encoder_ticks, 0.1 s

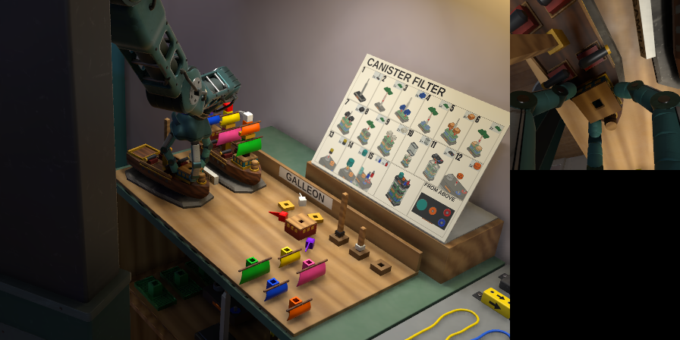R joints -3 33 46 40 -88 76, 530 97 891, -1 1 -100, 21 -98 -1, 53, tips 0 -35 152, 31 18 152, -29 17 152. Torso joints 835. Base. Camera -795 -590 1705, 82 32 -48, 39 -92 6
2013,2427,2574,2503,1046,2918,53,0,-35,152,31,18,152,-29,17,152,835,0,0,2048

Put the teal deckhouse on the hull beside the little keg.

2013,2426,2573,2503,1047,2916,56,0,-36,152,31,18,152,-31,18,152,835,0,0,2048
